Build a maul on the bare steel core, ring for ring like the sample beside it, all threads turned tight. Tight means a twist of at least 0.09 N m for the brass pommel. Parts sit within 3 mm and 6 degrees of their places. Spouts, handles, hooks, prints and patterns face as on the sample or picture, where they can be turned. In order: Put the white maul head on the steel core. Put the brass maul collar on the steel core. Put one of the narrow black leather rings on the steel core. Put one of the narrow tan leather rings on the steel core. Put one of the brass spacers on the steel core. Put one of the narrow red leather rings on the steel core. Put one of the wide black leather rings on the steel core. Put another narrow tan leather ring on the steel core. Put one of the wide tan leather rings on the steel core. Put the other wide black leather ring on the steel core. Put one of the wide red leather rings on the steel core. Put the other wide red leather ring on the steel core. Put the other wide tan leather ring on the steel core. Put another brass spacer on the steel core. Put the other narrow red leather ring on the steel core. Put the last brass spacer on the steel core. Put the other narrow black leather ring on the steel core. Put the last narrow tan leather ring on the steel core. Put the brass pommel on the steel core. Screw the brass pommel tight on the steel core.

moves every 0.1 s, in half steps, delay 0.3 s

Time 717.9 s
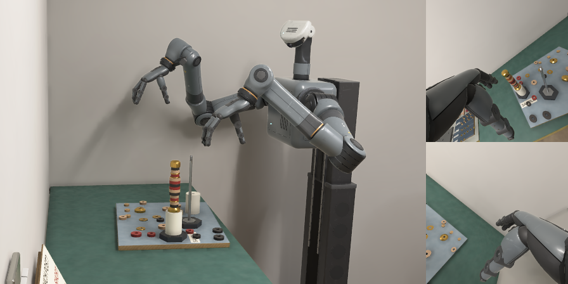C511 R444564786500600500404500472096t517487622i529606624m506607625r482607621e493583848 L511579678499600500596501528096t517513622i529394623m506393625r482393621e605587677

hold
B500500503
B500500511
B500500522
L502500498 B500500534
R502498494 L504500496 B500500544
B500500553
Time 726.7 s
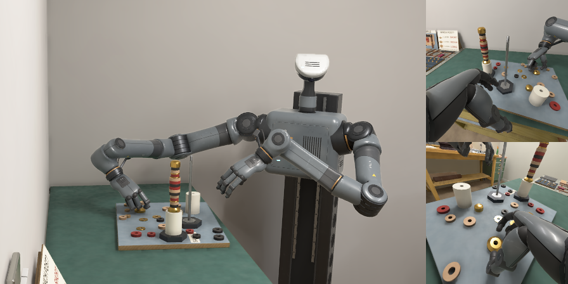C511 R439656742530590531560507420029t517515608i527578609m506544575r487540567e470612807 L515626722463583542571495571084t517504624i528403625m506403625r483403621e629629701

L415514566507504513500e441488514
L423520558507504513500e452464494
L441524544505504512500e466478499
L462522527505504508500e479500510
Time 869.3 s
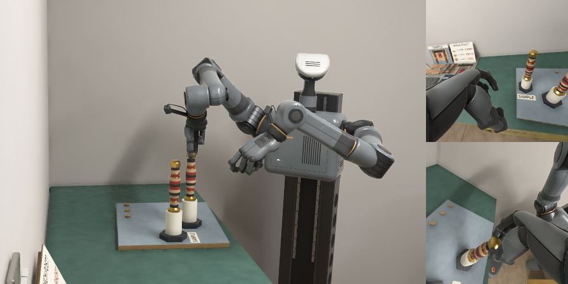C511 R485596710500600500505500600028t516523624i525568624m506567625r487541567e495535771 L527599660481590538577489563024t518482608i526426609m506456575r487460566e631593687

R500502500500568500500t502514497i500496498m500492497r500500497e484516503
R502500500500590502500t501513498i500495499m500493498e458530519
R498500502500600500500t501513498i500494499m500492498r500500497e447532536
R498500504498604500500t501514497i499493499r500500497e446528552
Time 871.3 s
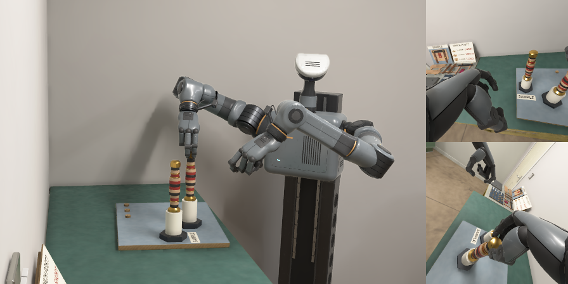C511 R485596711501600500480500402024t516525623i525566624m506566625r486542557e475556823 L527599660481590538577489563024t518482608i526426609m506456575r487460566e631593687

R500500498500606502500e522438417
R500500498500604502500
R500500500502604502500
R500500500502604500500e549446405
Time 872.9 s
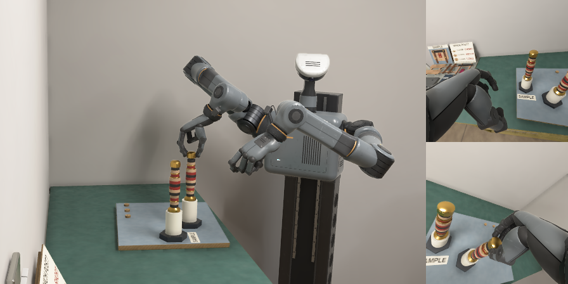C511 R485596710500600499406500533025t516525623i525566624m506566625r486542557e487534789 L527599660481590538577489563024t518482608i526426609m506456575r487460566e631593687

R502500500500410500500t500498500i500503500m500503500
R502500504500394500500t500496500i500504500m500504500
R500500504500390498500t500497500m500504500e458556597
R500500502500390498500t500499500r500499502
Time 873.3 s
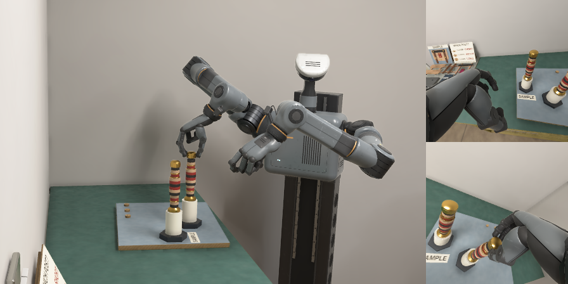C511 R485596710500600500400500507029t516523624i525569625m506569625r486542557e483537798 L527599659481590539577489563024t518482608i526426609m506456575r487460566e631593687

R502500500498390500500r500499505
R500500500498392500500t501501500r500498507
R500498502500396500500m500500499r500498506
R498498502500400498500i500501500r500499505
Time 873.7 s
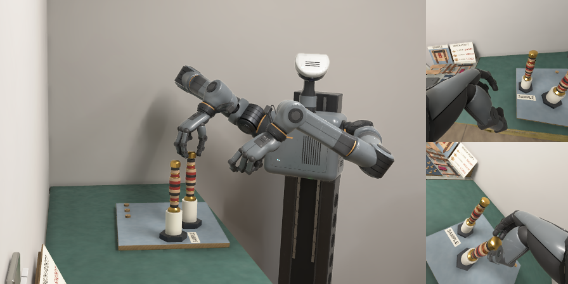C511 R485596710500600500427500431036t516520624i526572625m506573625r487542558e476550818 L527599660481590538577489563024t518482608i526426609m506456575r487460566e631593687

R498500500500402498500
R498500500500404498500
R498500500500406498500r500500501
R500498500500404498500
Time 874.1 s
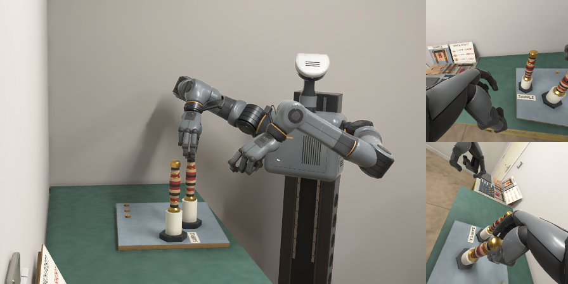C511 R485596711499600500497500400035t517521624i526573625m506573624r487540565e475556824 L527599660481590538577489563024t518482608i526426609m506456575r487460566e631593687

R502498500500396500500
R502500498500390500500
R500500498502390498500
R500500500502390498500
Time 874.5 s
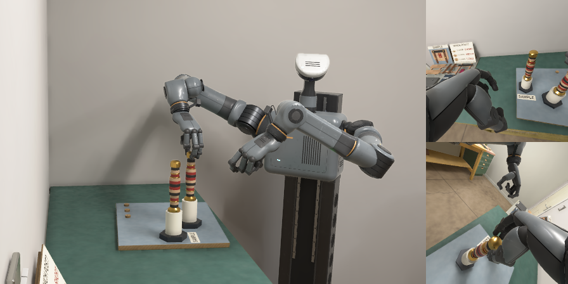C511 R485596711499600500564500423036t517521624i526573625m506573624r487540566e474552813 L527599660481590538577489563024t518482608i526426609m506456575r487460566e631593687

R500500500502390500500e516498395
R500500500502388500500
R500500500502388502500e527502408
R500502500502396502500e534488426
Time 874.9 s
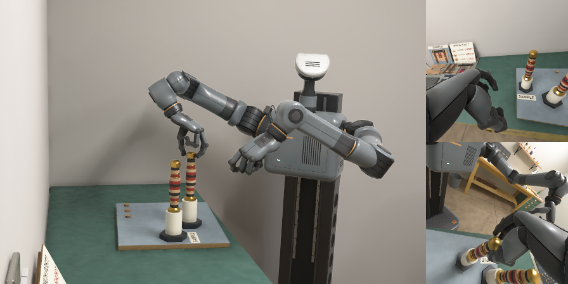C511 R485596711500600498600500495036t517521624i526573625m506573624r487540566e476550792 L527599660481590538577489563024t518482608i526426609m506456575r487460566e631593687

R502500500504414502500e551458442
R502500500504430502500e568434455
R500496502502432502500e571434463
R500496502500418502500e562448475
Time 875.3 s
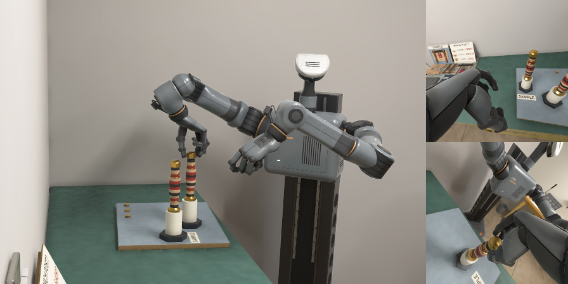C511 R485597710501600499569500573036t517521624i526573625m506573624r487540566e483547776 L527599660481590538577489563024t518482608i526426609m506456575r487460566e631593687

R500498500500406502500e539466491
R500500500502434502500
R498500500502474500500
hold
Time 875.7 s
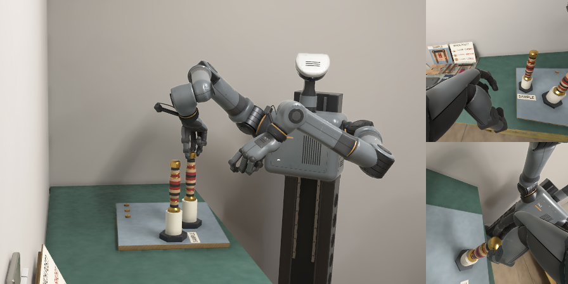C511 R485596710500600499524501597036t517521624i526573625m506573624r487540566e495536770 L527599660481590538577489563024t518482608i526426609m506456575r487460566e631593687

hold
Rt500502500i500498500m500498500
Rt500505500i500495500m500496500
R502500502498502500500t500505500m500496500
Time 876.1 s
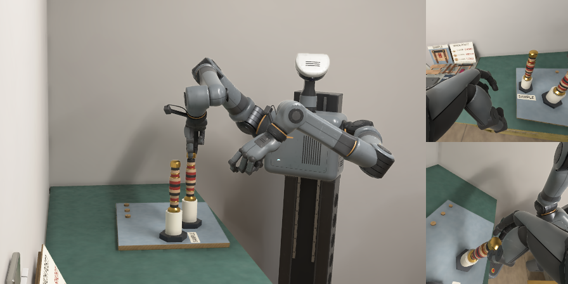C511 R485596710500600500504500600036t517521624i526573625m506573624r487540566e495535770 L527599660481590538577489563024t518482608i526426609m506456575r487460566e631593687

R500500502498504500500t500505500i500495500m500496500
R500500500500506500500t500499500i499495500m500496500
R500500500500510500500i500499500m500496500
R500500500500526500500t501505499i500498499m500499500
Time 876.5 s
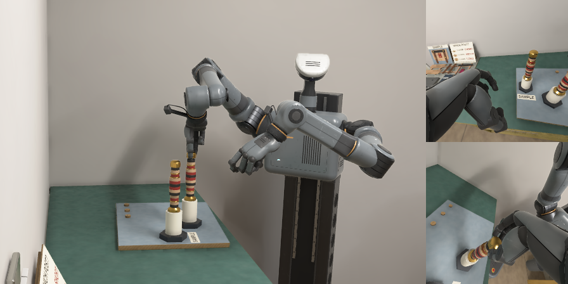C511 R485596710500600499505501600028t517524624i525569625m506569624r487540566e495535771 L527599660481590538577489563024t518482608i526426609m506456575r487460566e631593687

R500500500500548500500t501513497i500496499m500498499r500501498
R500500500500574500500t502518496i499493498m500496498r500500497e475522506
R500500502500594500500t501513497i500494498e458530523
R500500504500602500500t501513497i499492498m500494498r500500497e453528541
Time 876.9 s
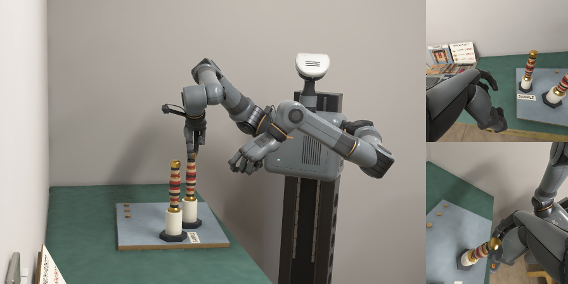C511 R485596710500600499520501598027t517524624i525568625m506568625r487540566e494537770 L527599660481590538577489563024t518482608i526426609m506456575r487460566e631593687

R500500504500604500500t502514497r500500497e450524556
R502500502500604500500t502516496i499491498m500493498e446528572
R502500500498604500500t502517496r500500497e447532588
R502500502498604500500e456528597
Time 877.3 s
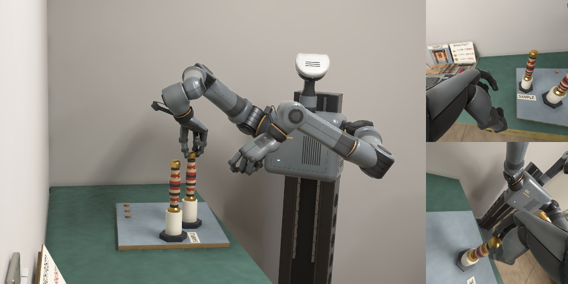C511 R485596711499600500579501562025t516526623i525567624m506568624r487540563e485542778 L527599660481590538577489563024t518482608i526426609m506456575r487460566e631593687

R502500502498604500500r500501497
R502500500498604500500
R502500500500604500500
R502500500500602500500r500501499
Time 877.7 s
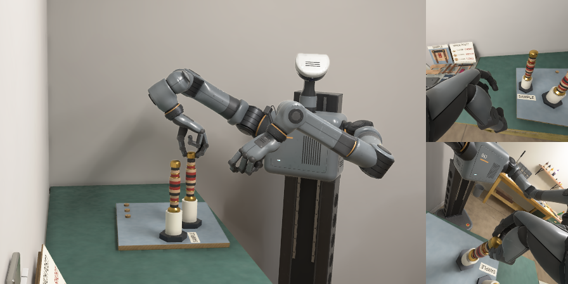C511 R485596711499600500598500478025t516526623i525567625m506568624r487540559e476548798 L527599660481590538577489563024t518482608i526426609m506456575r487460566e631593687

R502500500498600502500
R502500500498598502500
R502500498498594500500
R502500498498594500500
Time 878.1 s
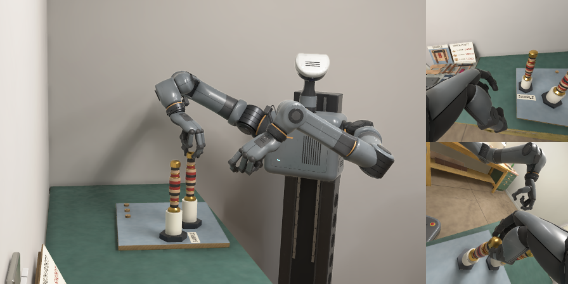C511 R485596711500600501562500421025t516527623i525567625m506568624r487542557e475552818 L527599660481590539577489563024t518482608i526426609m506456575r487460566e631593687

R502500498500594502500
R502500498500596502500e503484488
R502500498500600500500t503516496m500492497r500501499
R500500498500604500500
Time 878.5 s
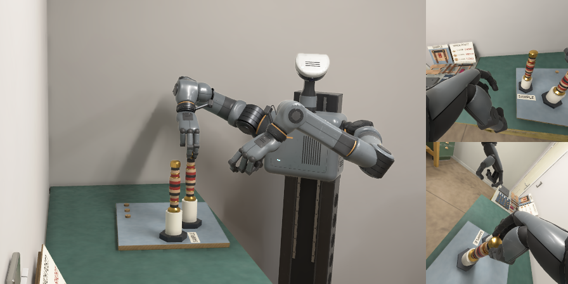C511 R485596711500600500486500401025t516527623i525567625m506568624r487542557e475556824 L527599660481590538577489563024t518482608i526426609m506456575r487460566e631593687

R500500498500606500500e518442427
R500500498500606502500
R498500498500606502500
R498500498502604500500e541444405
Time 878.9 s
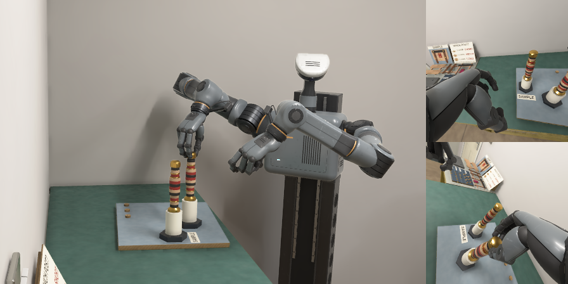C511 R485597710501600499421500439025t517526624i525567625m506567624r486543556e477547814 L527599660481590538577489563024t518482608i526426609m506456575r487460566e631593687

R500500500502604500500e553446408
R500500500502582502500
R502500500502540500500
hold
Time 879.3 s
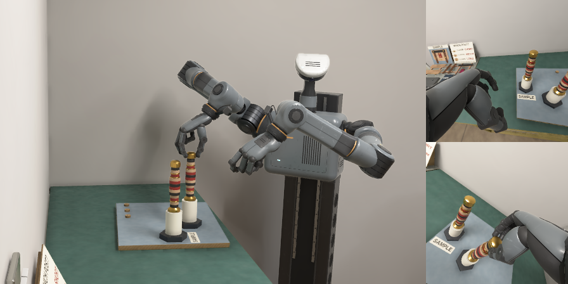C511 R485597710500600499400500503025t517526624i525567625m506567624r486543556e485535794 L527599660481590538577489563024t518482608i526426609m506456575r487460566e631593687

hold
R500498502500500500500
hold
hold
